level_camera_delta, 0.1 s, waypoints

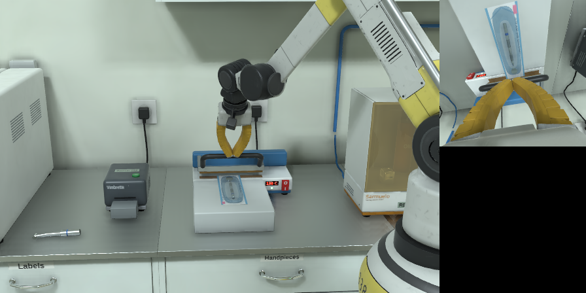R 36 472 1363, -2 93 36, -100 0 -6, 0. Camera 625, 0 31 95, 100 0 0

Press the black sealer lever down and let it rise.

R500513497500500500500
